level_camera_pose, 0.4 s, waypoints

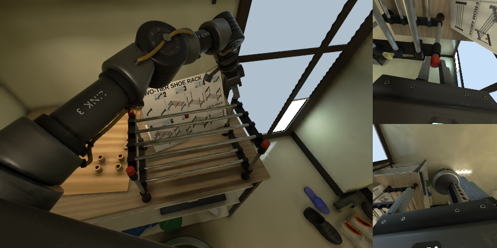R 482 313 154, 0 100 0, 34 0 -94, 110. L 204 434 540, 41 91 1, -4 1 100, 21. Head 13 49. Camera 707, 0 76 65, 100 0 0
R621578289500600500534500406110 L551608385541591501496501600021 E500500

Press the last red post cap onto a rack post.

L551611385541591501496500600000
